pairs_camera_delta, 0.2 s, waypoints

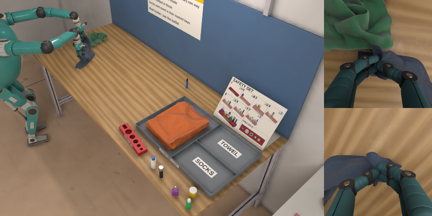R -661 -427 2548, 12 70 71, -23 71 -66, 0, tips 0 -6 143, 12 6 145, -12 6 145. L -700 -627 2756, 21 67 72, 66 44 -60, 0, tips 0 5 142, 12 -6 144, -12 -7 144. Base. Camera 1488, -1 -74 -68

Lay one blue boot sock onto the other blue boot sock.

R: position x=-20 y=+22 z=+13 rotation rx=-0.5 ry=-1.4 rz=+1.5 thumb thumb_x=+0 thumb_y=+15 thumb_z=-8 index index_x=+0 index_y=-13 index_z=-6 middle middle_x=+0 middle_y=-13 middle_z=-6 | L: position x=-20 y=+26 z=+17 rotation rx=-1.9 ry=-4.1 rz=+4.4 thumb thumb_x=+0 thumb_y=-12 thumb_z=-6 index index_x=+0 index_y=+11 index_z=-5 middle middle_x=+0 middle_y=+10 middle_z=-5 | base forward=+0 left=-1 turn_left=+0.0
